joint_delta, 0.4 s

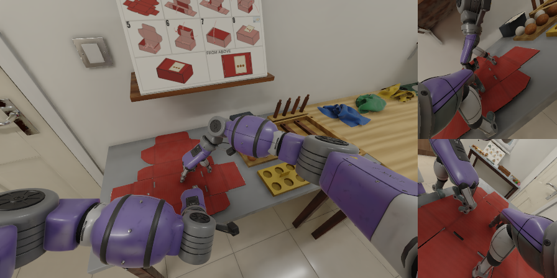R joints 85 28 -75 66 102 -64 -73, 529 -66 14, 1 1 -100, -13 99 1, 69, tips 15 -11 122, 15 101 125, 6 44 74, -10 40 66. L joints 89 15 -111 114 12 -92 109, 401 -47 7, 15 -1 -99, -99 5 -15, 33, tips 16 -13 108, 16 -78 107, 6 -44 74, -10 -40 66. Torso joints 440. Base. Head -15 42. Camera 161 -22 531, 72 -19 -67, -26 -97 0

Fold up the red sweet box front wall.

R494488487482487503499485t504504501i503493502m500500500r500500500 L528501502522483474504485t500495498i500501500m500500500r500500499 B500500500
